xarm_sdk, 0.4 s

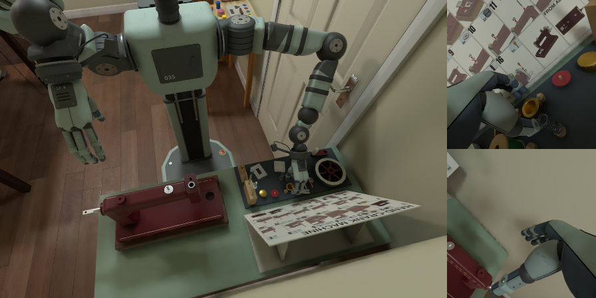R 438 -184 478, 0 0 -100, 100 0 0, 81, tips 13 -10 103, 18 89 104, 3 90 105, -11 90 102. L 474 326 34, 14 -16 -98, -99 -2 -14, 47, tips 13 -10 104, 20 -69 106, 5 -69 105, -8 -34 55. Base. Camera 750 -7 849, -52 13 -85, 24 97 0
right.set_servo_cartesian([437.9, -184.1, 478.3, -179.9, 0.0, 90.0])
right.set_gripper_position(850)
right.move_thumb(12.5, -10.3, 103.3)
right.move_index(17.8, 89.0, 104.3)
right.move_middle(3.3, 89.6, 105.3)
right.move_ring(-10.5, 89.9, 102.2)
left.set_servo_cartesian([474.4, 326.4, 34.4, -171.7, -9.4, -90.5])
left.set_gripper_position(497)
left.move_thumb(12.7, -9.6, 104.4)
left.move_index(19.7, -69.3, 105.5)
left.move_middle(5.4, -69.3, 105.3)
left.move_ring(-8.5, -34.1, 55.4)
base.move(0.0, 0.0, 0.0)

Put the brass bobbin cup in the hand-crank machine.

right.set_servo_cartesian([437.3, -184.0, 478.5, -179.9, -0.1, 90.0])
left.set_servo_cartesian([474.1, 326.4, 29.3, -171.6, -9.4, -90.4])
left.set_gripper_position(478)
left.move_thumb(12.7, -11.6, 104.4)
left.move_index(19.7, -68.3, 105.5)
left.move_middle(5.4, -67.3, 105.3)
left.move_ring(-7.7, -34.1, 55.5)
base.move(-0.1, 0.0, 0.0)
